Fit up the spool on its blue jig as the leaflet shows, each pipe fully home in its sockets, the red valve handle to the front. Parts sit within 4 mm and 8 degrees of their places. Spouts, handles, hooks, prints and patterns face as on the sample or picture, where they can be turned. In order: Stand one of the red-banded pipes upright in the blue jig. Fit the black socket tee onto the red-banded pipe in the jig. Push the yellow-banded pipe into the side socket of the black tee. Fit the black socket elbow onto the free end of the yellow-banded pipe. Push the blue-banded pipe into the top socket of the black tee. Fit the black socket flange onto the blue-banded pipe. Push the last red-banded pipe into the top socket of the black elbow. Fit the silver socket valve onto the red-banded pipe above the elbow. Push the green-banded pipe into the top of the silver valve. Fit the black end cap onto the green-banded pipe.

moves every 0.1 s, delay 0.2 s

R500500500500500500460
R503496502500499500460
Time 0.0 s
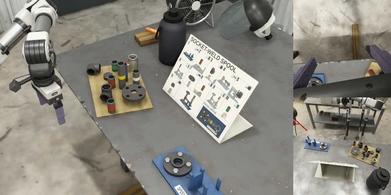C541 R425691452500600499436501577110e405643540

R507489505500496500460
R518489512500490500500
R531497521500484500460
R542506528500479500460
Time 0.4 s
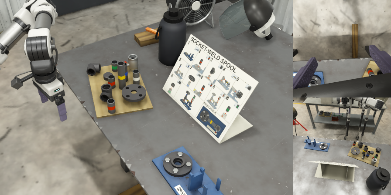C541 R427688453500600499432501574099e404642540

R548513532500476500471
R550518534500474500500
R550520536501473500500
R547521539501473499500
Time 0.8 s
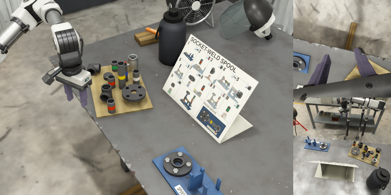C541 R446691465499600499412500548048e401644543

R542523542500472499500
R533525547500472499500
R524526552501472499500
R510527555501473500500
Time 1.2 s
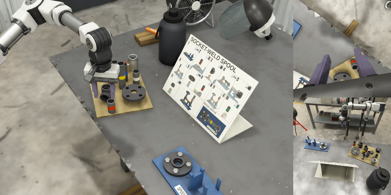C541 R465701483499600499400499508048e400647545

R496527556500476500500
R487530554500479499500
R484535551501482499500
R486538541501485500500
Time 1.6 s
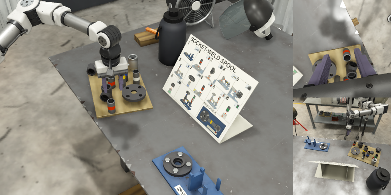C541 R468713507500600499405499470048e392652552

R489540528500490500500
R494535516500494500500
R497526507
R499516502
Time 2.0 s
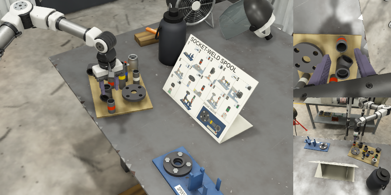C541 R462730523500600499412500452048e380660559

hold
hold
hold
hold
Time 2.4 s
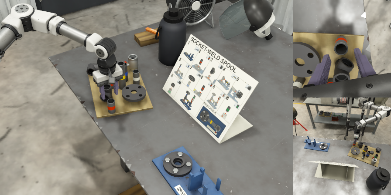C541 R462735524500600500413500451048e379663560

R501508500
R502517500499500499500
R502522500
R501522500
R500521500
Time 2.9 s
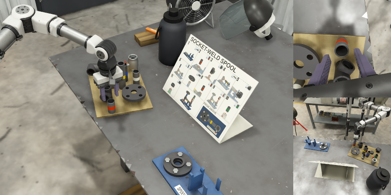C541 R462739524500600499413500451048e380665560

R500518500
R500510500
hold
hold
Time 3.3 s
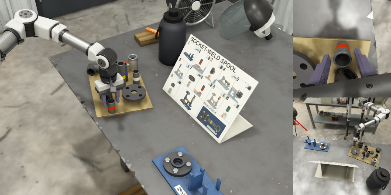C541 R463748524501600499413500451048e381670560

R500500500
R500500500500500500460
R500500500500500500460
R500500500500500500460
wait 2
R500500500500500500466
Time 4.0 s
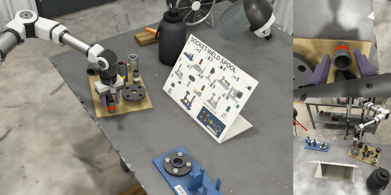C541 R463749524501600499413500451048e381670560

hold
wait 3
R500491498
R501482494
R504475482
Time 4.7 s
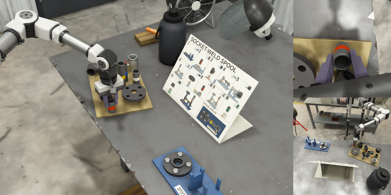C541 R463749524501600499413500451032e381670560

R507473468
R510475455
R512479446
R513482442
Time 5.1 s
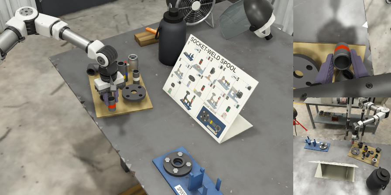C541 R464739516501600499413500451032e384665558

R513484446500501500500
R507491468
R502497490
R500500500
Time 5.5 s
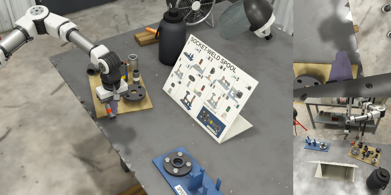C541 R469731493501600499413500451000e399661550

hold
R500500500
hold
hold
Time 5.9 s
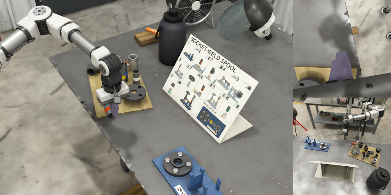C541 R470730490501600499413500451000e401660549

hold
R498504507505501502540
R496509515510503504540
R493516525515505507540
